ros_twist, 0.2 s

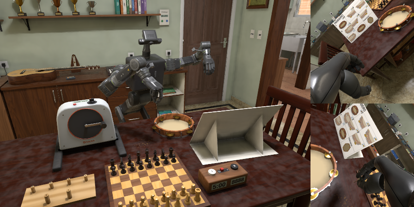R 635 -259 1010, 0 -1 -100, 91 42 -1, 1, tips 14 39 124, 25 55 126, 6 55 125, -10 43 56, -22 42 51. L 344 383 1010, 0 0 -100, -91 42 0, 52, tips 15 -14 124, 21 -80 126, 4 -80 125, -13 -81 122, -28 -83 109. Base. Camera 1572 -825 1450, -79 47 -38, 52 86 -2

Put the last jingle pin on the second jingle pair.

right_twist: {linear: {x: 0.033, y: 0.143, z: -0.158}, angular: {x: 0.02, y: -0.02, z: 0.33}}
right_gripper: {position: 0.000}
right_thumb: {thumb_x: 0.000, thumb_y: 0.000, thumb_z: 0.000}
right_index: {index_x: 0.000, index_y: 0.000, index_z: 0.000}
right_middle: {middle_x: 0.000, middle_y: 0.000, middle_z: 0.000}
right_ring: {ring_x: 0.000, ring_y: 0.000, ring_z: 0.000}
right_little: {little_x: 0.000, little_y: 0.000, little_z: 0.000}
left_twist: {linear: {x: 0.000, y: 0.000, z: 0.000}, angular: {x: 0.00, y: 0.00, z: 0.00}}
left_gripper: {position: 0.052}
left_thumb: {thumb_x: 0.000, thumb_y: 0.000, thumb_z: 0.000}
left_index: {index_x: 0.000, index_y: 0.000, index_z: 0.000}
left_middle: {middle_x: 0.000, middle_y: 0.000, middle_z: 0.000}
left_ring: {ring_x: 0.000, ring_y: 0.000, ring_z: 0.000}
left_little: {little_x: 0.000, little_y: 0.000, little_z: 0.000}
cmd_vel: {linear: {x: 0.000, y: 0.000}, angular: {z: 0.00}}
